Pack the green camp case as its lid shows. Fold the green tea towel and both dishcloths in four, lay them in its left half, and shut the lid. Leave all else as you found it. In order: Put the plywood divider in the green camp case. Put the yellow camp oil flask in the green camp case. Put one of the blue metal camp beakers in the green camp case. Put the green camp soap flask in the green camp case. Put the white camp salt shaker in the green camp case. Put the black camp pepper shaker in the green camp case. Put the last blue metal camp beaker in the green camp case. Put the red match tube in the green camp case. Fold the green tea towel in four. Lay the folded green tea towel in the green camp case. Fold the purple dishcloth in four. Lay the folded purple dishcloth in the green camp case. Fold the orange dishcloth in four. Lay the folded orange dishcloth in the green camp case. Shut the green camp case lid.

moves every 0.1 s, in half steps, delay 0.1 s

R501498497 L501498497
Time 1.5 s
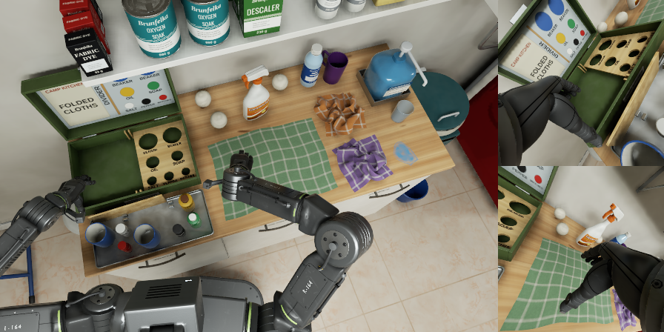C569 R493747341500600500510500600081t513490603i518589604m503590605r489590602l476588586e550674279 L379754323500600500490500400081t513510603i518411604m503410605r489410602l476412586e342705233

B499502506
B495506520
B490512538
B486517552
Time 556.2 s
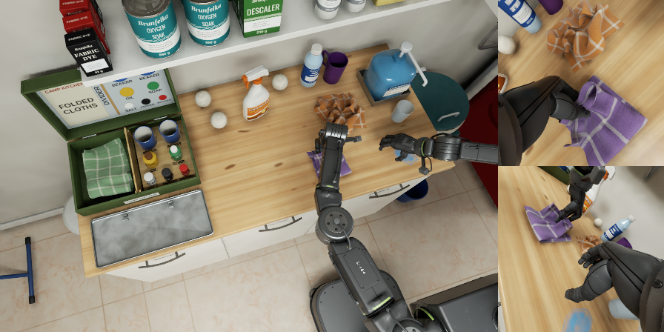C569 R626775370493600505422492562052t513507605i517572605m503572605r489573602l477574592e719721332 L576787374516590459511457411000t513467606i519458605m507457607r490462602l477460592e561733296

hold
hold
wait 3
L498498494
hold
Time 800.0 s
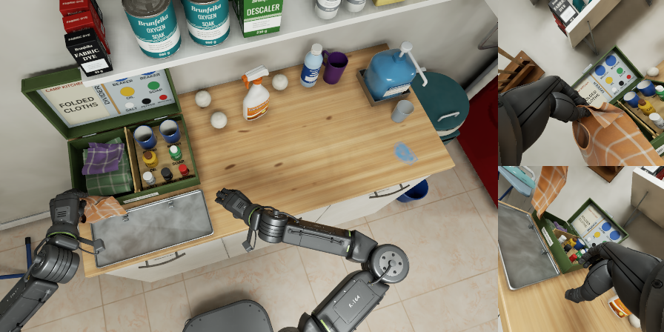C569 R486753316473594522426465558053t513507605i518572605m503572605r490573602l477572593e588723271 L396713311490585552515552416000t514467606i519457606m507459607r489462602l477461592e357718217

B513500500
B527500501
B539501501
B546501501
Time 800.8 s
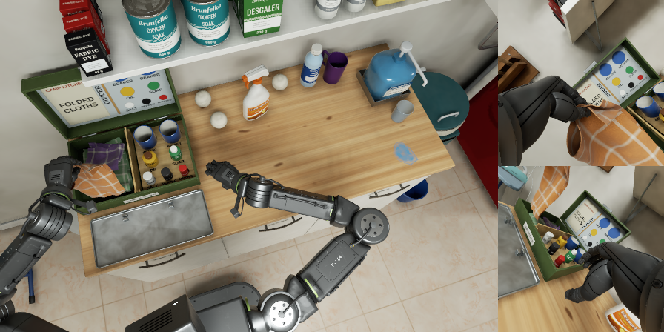C569 R477754340473594521426465558053t513507605i518572605m503572605r490573602l477572593e579723295 L387713335490585551516552416000t514467606i519457606m507459607r489462602l477461592e349718240

B512500500
hold
hold
hold
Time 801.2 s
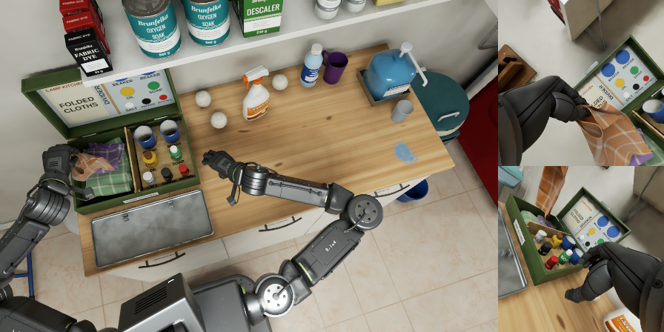C569 R475753346472594522426465558053t513507605i518572605m503572605r490573602l477572593e577723301 L385713341490585551516552416000t514467606i519457606m507459607r489462602l477461592e346718246

hold
L498504507500500500500
hold
hold
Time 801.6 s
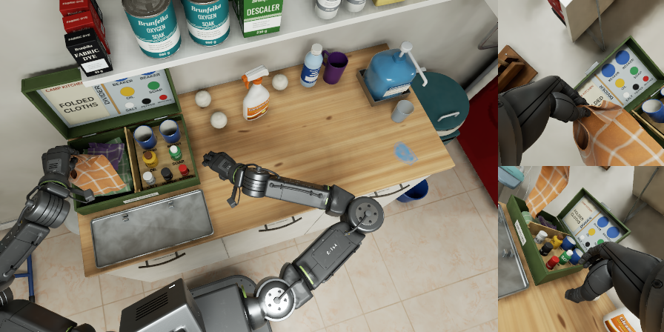C569 R475753346473594522426465558053t513507605i518572605m503572605r490573602l477572593e577723301 L385713340490585551516552416000t514467606i519457606m507459607r489462602l477461592e347718247

hold
L501498496
hold
hold
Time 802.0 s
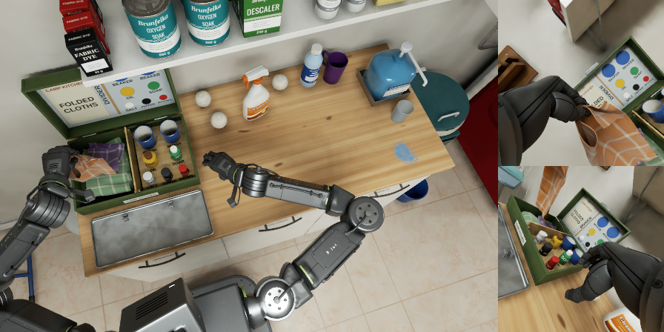C569 R475753345472594522426465558053t513507605i518572605m503572605r490573602l477572593e577723301 L385712340490585552516553417000t514467606i519457606m507459607r489462602l477461592e347718247

hold
hold
hold
hold
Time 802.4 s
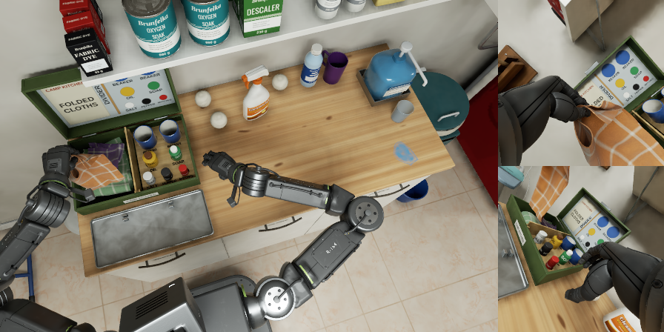C569 R475753346472594522426465558053t513507605i518572605m503572605r490573602l477572593e577723301 L385713340490585552516553416000t514467606i519457606m507459607r489462602l477461592e347719247

hold
hold
hold
hold
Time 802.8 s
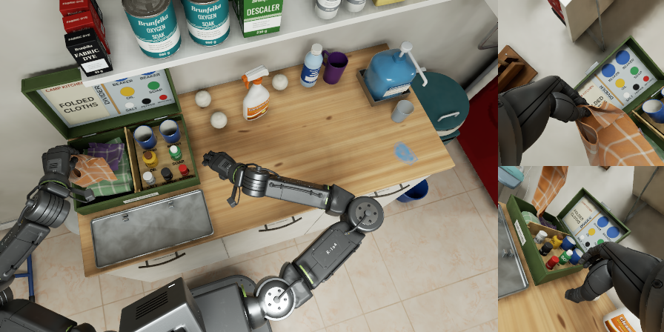C569 R475753346472594522426465558053t513507605i518572605m503572605r490573602l477572593e577723301 L385713340490585552516553416000t514467606i519457606m507459607r489462602l477461592e347719247

hold
hold
hold
hold
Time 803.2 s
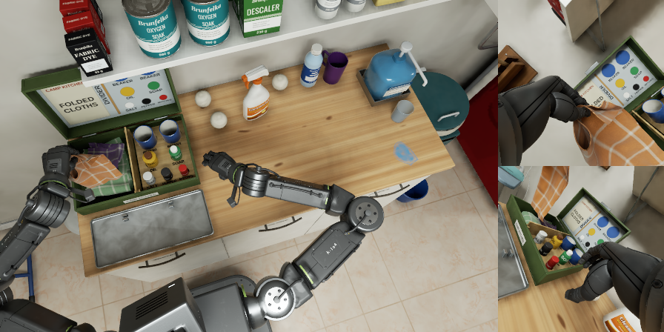C569 R475753346472594522426465558053t513507605i518572605m503572605r490573602l477572593e577723301 L385713340490585552516553416000t514467606i519457606m507459607r489462602l477461592e347719247

hold
hold
hold
hold
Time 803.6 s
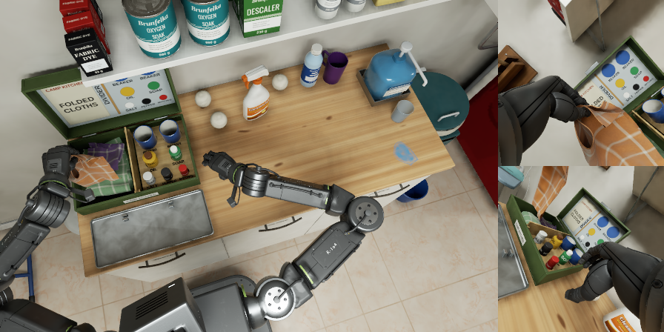C569 R475753346472594522426465558053t513507605i518572605m503572605r490573602l477572593e577723301 L385713340490585552516553416000t514467606i519457606m507459607r489462602l477461592e347719247

hold
hold
hold
hold
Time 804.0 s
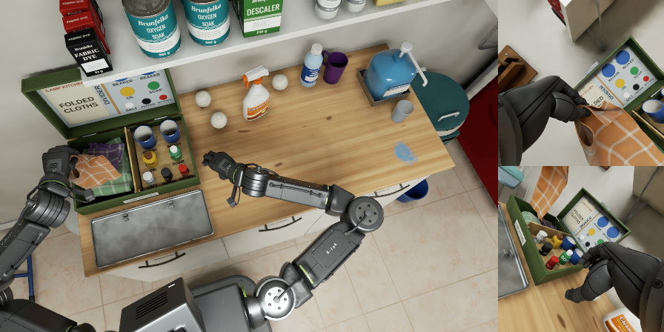C569 R475753346472594522426465558053t513507605i518572605m503572605r490573602l477572593e577723301 L385713340490585552516553416000t514467606i519457606m507459607r489462602l477461592e347719247

hold
hold
hold
hold
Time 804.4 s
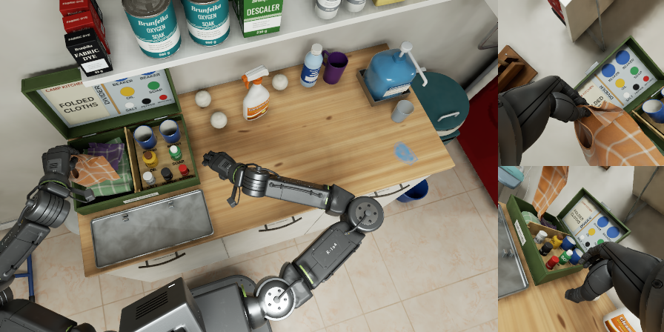C569 R475753346472594522426465558053t513507605i518572605m503572605r490573602l477572593e577723301 L385713340490585552516553416000t514467606i519457606m507459607r489462602l477461592e347719247

hold
hold
hold
hold
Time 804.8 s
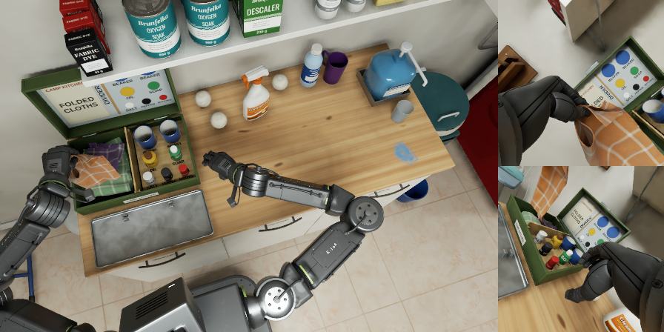C569 R475753346472594522426465558053t513507605i518572605m503572605r490573602l477572593e577723301 L385713340490585552516553416000t514467606i519457606m507459607r489462602l477461592e347719247

hold
hold
hold
hold
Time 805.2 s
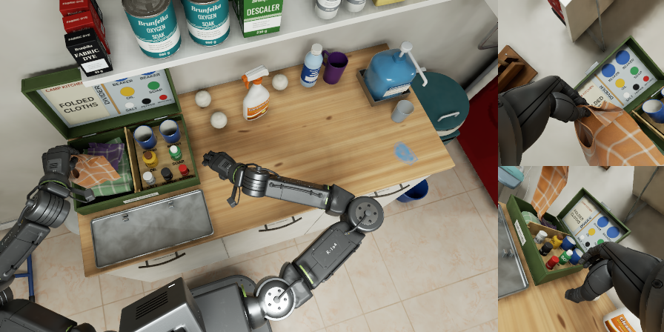C569 R475753346472594522426465558053t513507605i518572605m503572605r490573602l477572593e577723301 L385713340490585552516553416000t514467606i519457606m507459607r489462602l477461592e347719247

hold
L499500509497498499500
L494502521493496498500
L491504537491494497500e514486529
L488506546489494497500e520476536
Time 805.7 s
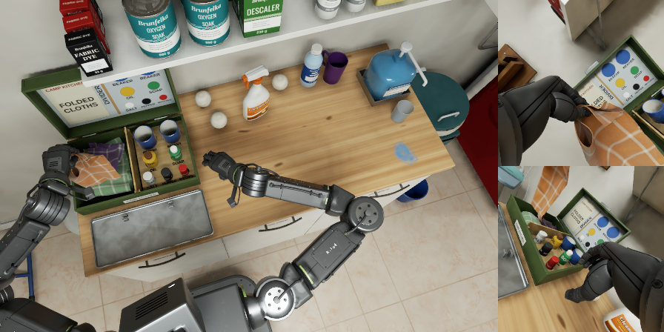C569 R475753346472594522426465558053t513507605i518572605m503572605r490573602l477572593e577723301 L385713342490586550517551416000t514467605i519457606m507459607r489462602l477461592e347718248

L487506551489492497500e520476536
L487506551487492498500e523474537
L488508548487492498500e525472536
L488510546489494497500e524478534
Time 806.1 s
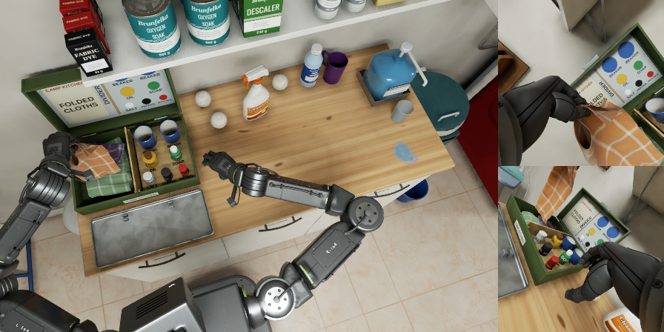C569 R475753346473594522426465558053t513507605i518572605m503572605r490573602l477572593e577723301 L383714351490590543521544413000t514467605i519457606m507459607r489462602l477461592e351714254

L489510544489494497500
L488512542488494496500
L490514539488494496500
L489516537489494497500
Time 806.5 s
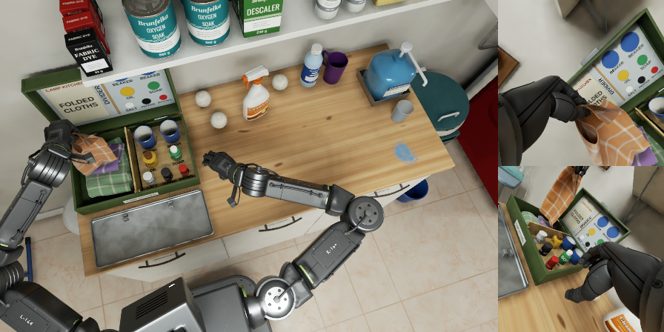C569 R475753346473594522426465558053t513507605i518572605m503572605r490573602l477572593e577723301 L381716359490593535526537410000t514467605i519457606m507459607r489462602l477461592e355711261

L490518535489496497500
L491520530489496497500
L494520525
L495520518495498497500
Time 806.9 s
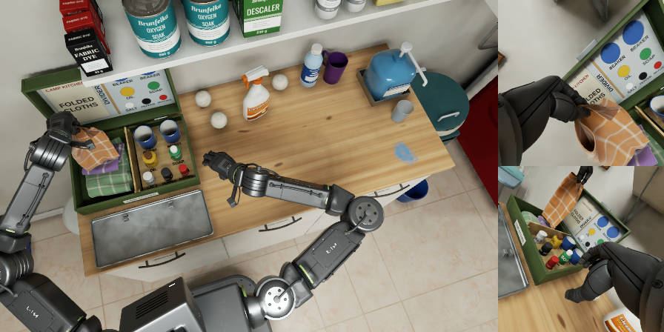C569 R475753346472594522426465558053t513507605i518572605m503572605r490573602l477572593e577723301 L379720365491596527529529409000t514467605i519457606m507459607r489462602l477461592e359711267

L497522509
L497524503497500499500
L499526498
L501528491498500501500
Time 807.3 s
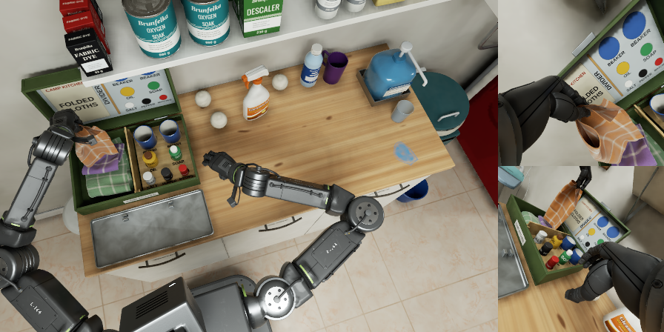C569 R475753346472594522426465558053t513507605i518572605m503572605r490573602l477572593e577723301 L378724368492597525530526408000t514467605i519457606m507459607r489462602l477461592e361712269

L503526482500500500500
L505526475503500501500
L507526470504500501500
L508526468504500501500
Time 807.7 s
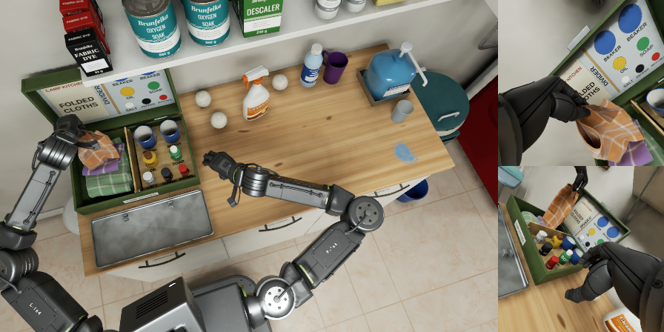C569 R475753346472594522426465558053t513507605i518572605m503572605r490573602l477572593e577723301 L378729366492597525530526408000t514467605i519457606m507459607r489462602l477461592e359715267

L508526466504500501500e478510471
L507526464507500502500
L509526463507500502500
L509528463507500502500
